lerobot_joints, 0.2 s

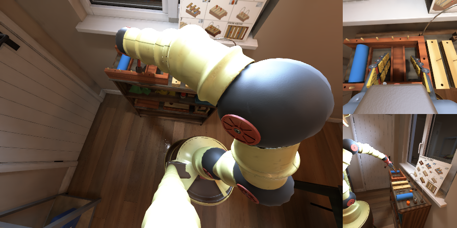R joints -48 -7 36 86 -43 45 75, 547 384 144, 64 0 -77, -1 -100 -1, 68. Torso joints 23. Base. Camera 30 202 627, 36 4 -93, 12 -99 0
{"j1.pos": -48.5, "j2.pos": -7.5, "j3.pos": 35.9, "j4.pos": 85.9, "j5.pos": -42.5, "j6.pos": 45.1, "j7.pos": 74.8, "grip.pos": 51, "t1.pos": 22.7, "forward.pos": 0.0, "left.pos": 0.0, "turn_left.pos": 0.0}

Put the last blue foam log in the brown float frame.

{"j1.pos": -44.3, "j2.pos": -13.6, "j3.pos": 36.7, "j4.pos": 92.2, "j5.pos": -41.6, "j6.pos": 42.6, "j7.pos": 71.4, "grip.pos": 51, "t1.pos": 22.7, "forward.pos": 0.0, "left.pos": 0.1, "turn_left.pos": 0.0}
